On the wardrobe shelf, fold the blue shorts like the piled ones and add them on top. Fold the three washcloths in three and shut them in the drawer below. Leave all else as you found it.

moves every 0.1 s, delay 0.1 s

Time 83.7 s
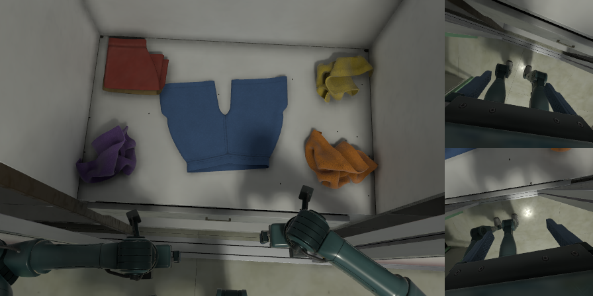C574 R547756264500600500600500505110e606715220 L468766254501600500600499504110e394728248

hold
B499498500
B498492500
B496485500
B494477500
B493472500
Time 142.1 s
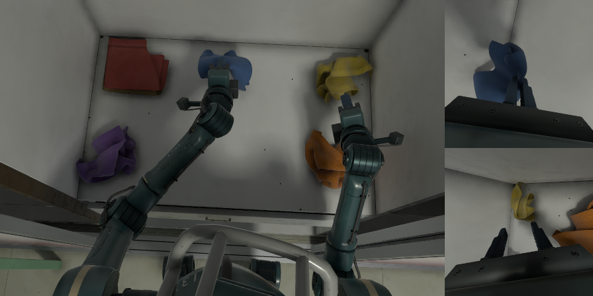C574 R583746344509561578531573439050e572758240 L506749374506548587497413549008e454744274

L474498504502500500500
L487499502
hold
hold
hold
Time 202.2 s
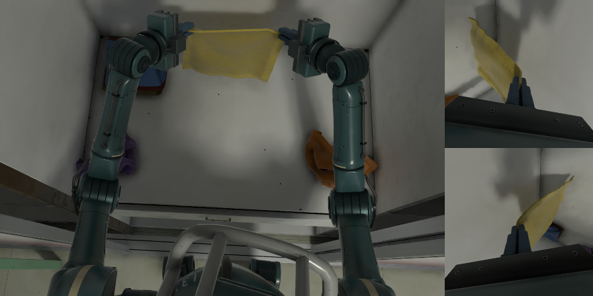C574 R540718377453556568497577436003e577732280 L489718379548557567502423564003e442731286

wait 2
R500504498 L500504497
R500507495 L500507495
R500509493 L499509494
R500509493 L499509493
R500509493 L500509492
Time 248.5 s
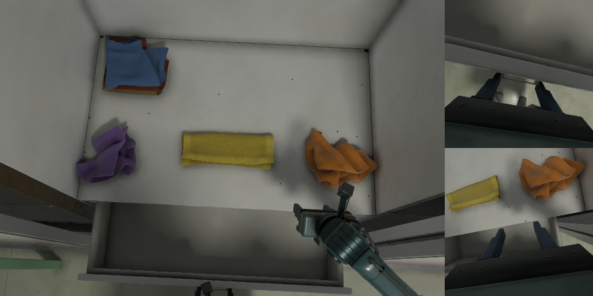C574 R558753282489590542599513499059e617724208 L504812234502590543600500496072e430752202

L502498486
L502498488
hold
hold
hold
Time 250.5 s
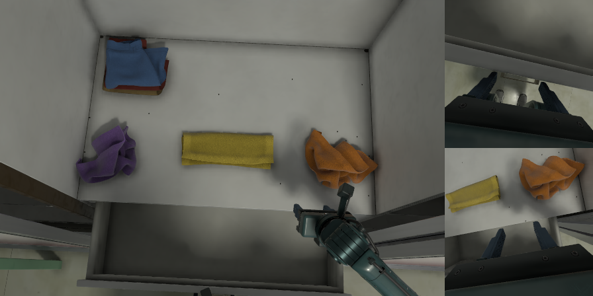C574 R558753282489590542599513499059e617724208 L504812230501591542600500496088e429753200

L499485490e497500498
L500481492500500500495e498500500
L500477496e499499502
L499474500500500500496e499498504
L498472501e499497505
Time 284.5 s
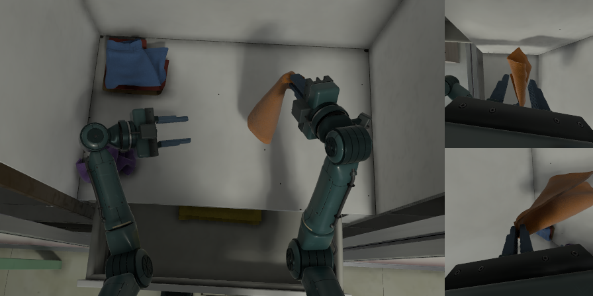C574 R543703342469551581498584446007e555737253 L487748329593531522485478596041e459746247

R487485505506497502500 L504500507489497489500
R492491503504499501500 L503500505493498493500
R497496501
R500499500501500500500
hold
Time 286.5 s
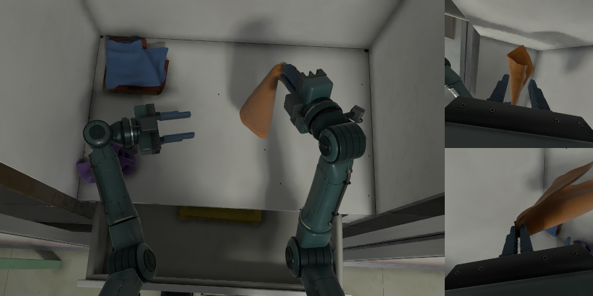C574 R539698344466543583498588453007e554736254 L489748332596520522479495598041e460745249

hold
hold
hold
hold
hold
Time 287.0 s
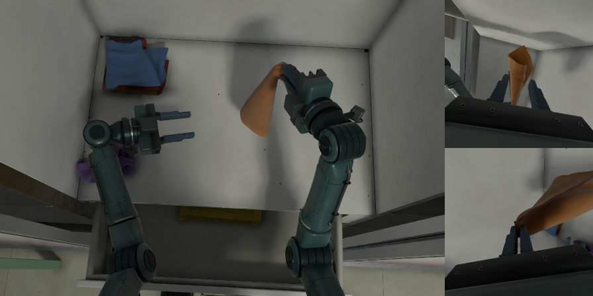C574 R539698344466543583498588453007e554736254 L489748332596520522479495598041e460745249

hold
hold
hold
hold
hold
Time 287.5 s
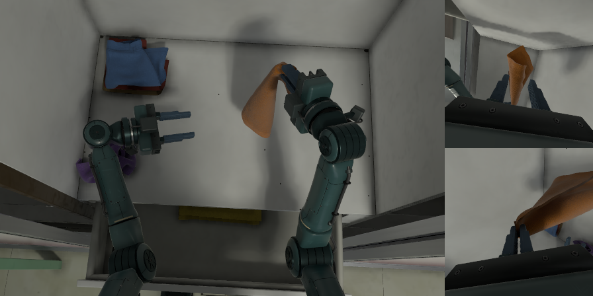C574 R539698344466543583498588453007e554736254 L489748332596520522479495598041e460745249

hold
hold
hold
hold
hold
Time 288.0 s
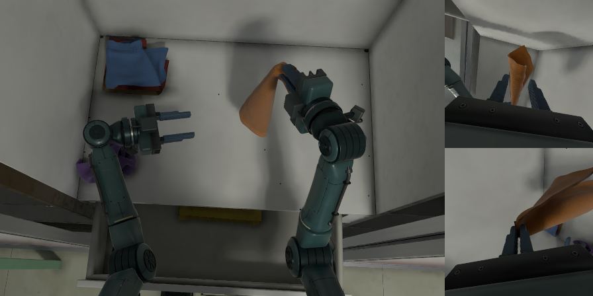C574 R539698344466543583498588453007e554736254 L489748332596520522479495598041e460745249

hold
hold
hold
hold
hold
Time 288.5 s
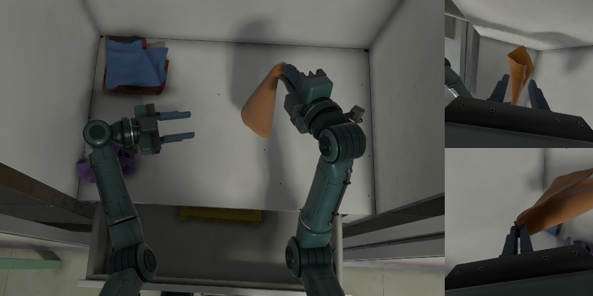C574 R539698344466543583498588453007e554736254 L489748332596520522479495598041e460745249

hold
hold
hold
hold
hold
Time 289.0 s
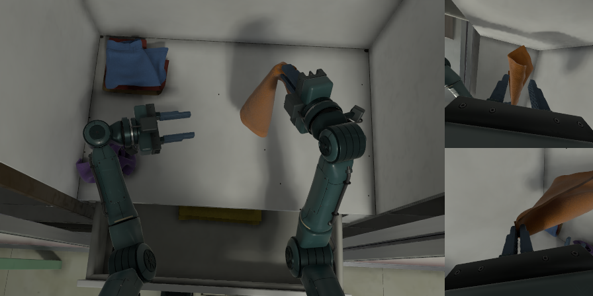C574 R539698344466543583498588453007e554736254 L489748332596520522479495598041e460745249

hold
hold
hold
hold
hold
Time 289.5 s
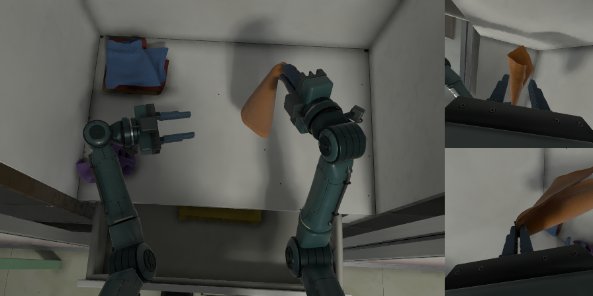C574 R539698344466543583498588453007e554736254 L489748332596520522479495598041e460745249

hold
hold
hold
hold
hold
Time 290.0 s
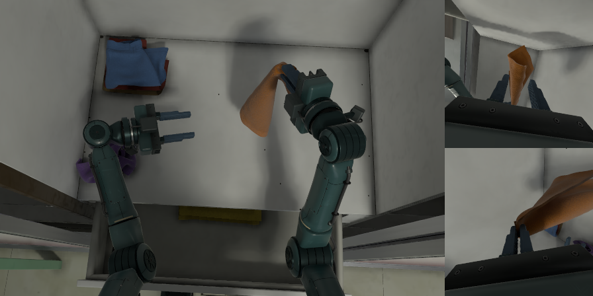C574 R539698344466543583498588453007e554736254 L489748332596520522479495598041e460745249

hold
hold
hold
hold
hold
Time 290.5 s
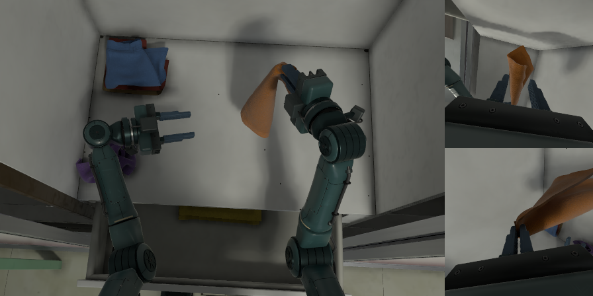C574 R539698344466543583498588453007e554736254 L489748332596520522479495598041e460745249

R500500500500499499500
R500500500501497493500
R500500501503494487500
R500500502504492485500
R500500501504491484500
R500500501503491484500
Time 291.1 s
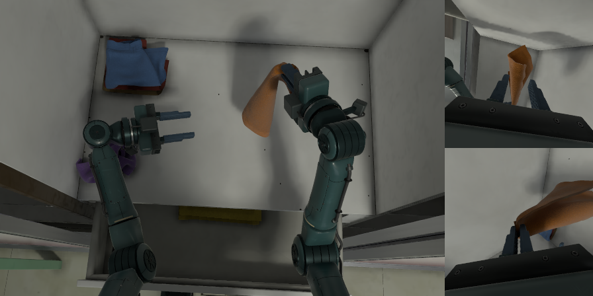C574 R538698344467546582515589456007e558735256 L489748332596520522479495598041e460745249

R499500501503491484500
R500500502503491484500
R500501502503492483500
R500501501504492483500
R499500501504491484500
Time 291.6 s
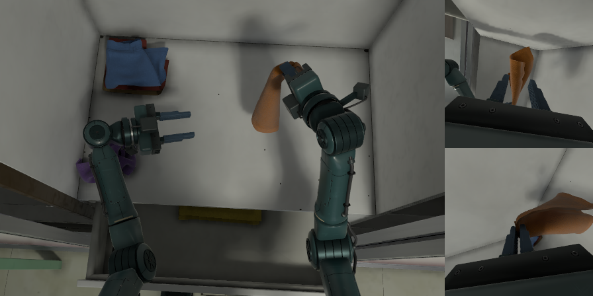C574 R538698345469551580546582466007e565732258 L489748332596520522479495598041e460745249

R500500501503491484500
R500500502503492484500
R500500502503492484500
R499500501503491484500
R500500501503491484500
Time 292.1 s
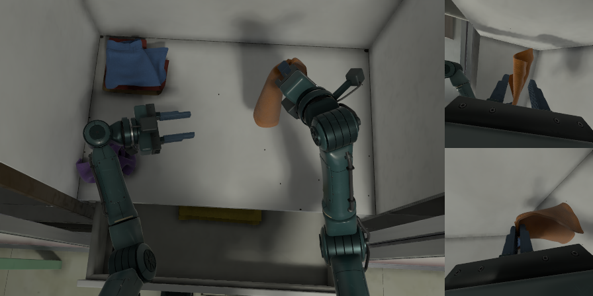C574 R538698346473555579573566479007e571729261 L489748332596520522479495598041e460745249

R500500501503492484500
R500500501503492483500
R500500501503491483500
R500500502503491484500
R500500502503491484500
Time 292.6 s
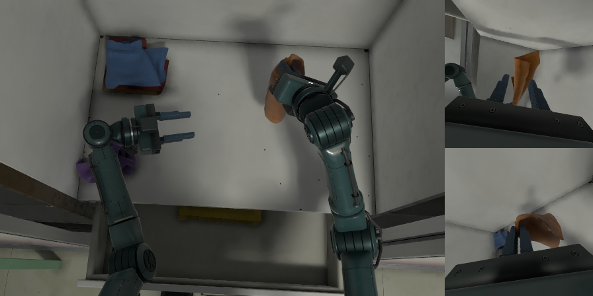C574 R538699346478558579591541495007e576725263 L489748332596520522479495598041e460745249

R500500501503492484500
R499500501503492485500
R500500501502495491500
hold
hold
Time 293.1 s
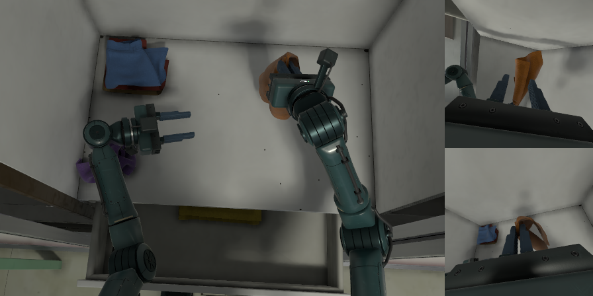C574 R538699347483559579598517509007e580722264 L489748332596520522479495598041e460745249

hold
hold
R500500500500500499500
hold
hold
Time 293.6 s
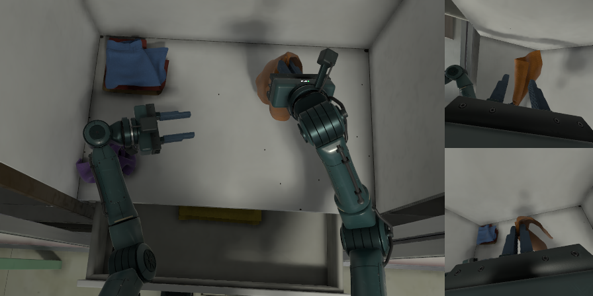C574 R538699347483559579598517509007e580722264 L489748332596520522479495598041e460745249

R499500500
Re486508498
Re474513496
R499501499e469513495
R500501499e464513495
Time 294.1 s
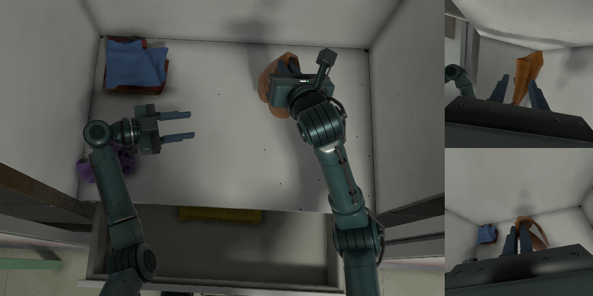C574 R537699347483558579598517509007e576724263 L489748332596520522479495598041e460745249

Re472509496
hold
hold
hold
hold
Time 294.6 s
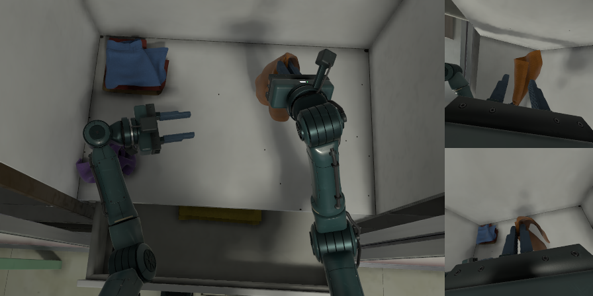C574 R537699347483558580598516509007e565728262 L489748332596520522479495598041e460745249

hold
hold
R500500500
R500500500500499498500
R499500501501496493500
